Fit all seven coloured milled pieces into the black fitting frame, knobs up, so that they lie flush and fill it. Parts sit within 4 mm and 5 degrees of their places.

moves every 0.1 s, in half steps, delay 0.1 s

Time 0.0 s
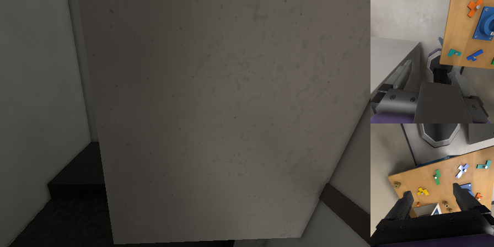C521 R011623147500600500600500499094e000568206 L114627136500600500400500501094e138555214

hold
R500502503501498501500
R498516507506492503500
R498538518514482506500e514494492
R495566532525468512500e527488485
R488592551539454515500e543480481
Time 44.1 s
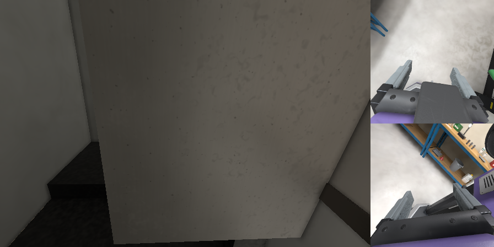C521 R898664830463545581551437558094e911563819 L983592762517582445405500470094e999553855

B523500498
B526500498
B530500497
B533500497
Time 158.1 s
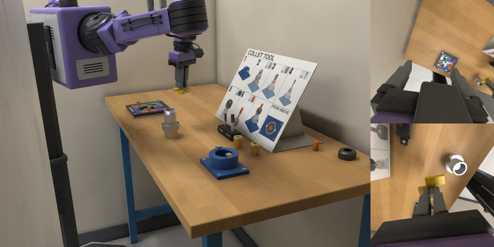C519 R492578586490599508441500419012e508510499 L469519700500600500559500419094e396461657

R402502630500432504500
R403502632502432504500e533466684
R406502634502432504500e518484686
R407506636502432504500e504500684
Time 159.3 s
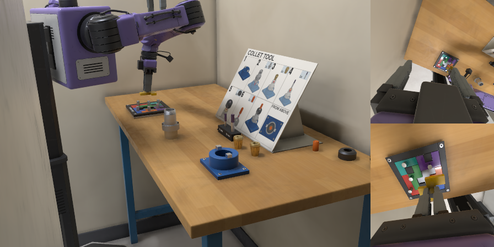C519 R457598640487599495532499405012e504519573 L469519700500600500559500419094e396461657

R490576510e488552520
R495554503
hold
R498514501
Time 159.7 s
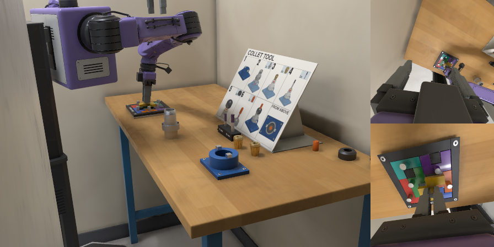C519 R456608641487599495534500406012e503526576 L469519700500600500559500419094e396461657

hold
hold
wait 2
R500502500
R500504500
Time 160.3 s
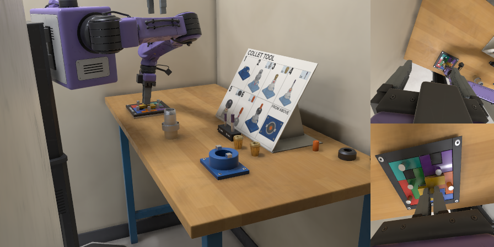C519 R456609642487599495534500406012e503526576 L469519700500600500559500419094e396461657

R500508500
R500510500
R500512500
R500514500
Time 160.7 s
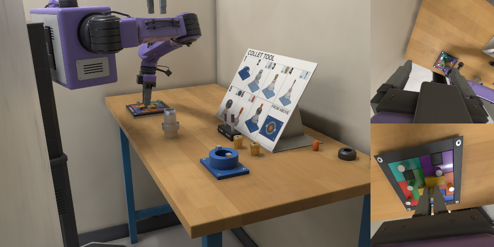C519 R456611642487599495534500406012e502527576 L469519700500600500559500419094e396461657

R500514500
R500514500
hold
hold
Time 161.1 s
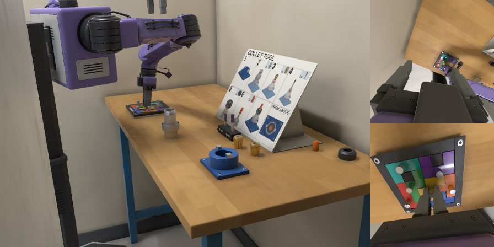C519 R456613642487599495534500406012e502528577 L469519700500600500559500419094e396461657

R498502501
hold
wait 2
R499500498500500500510
R499500498500500500507
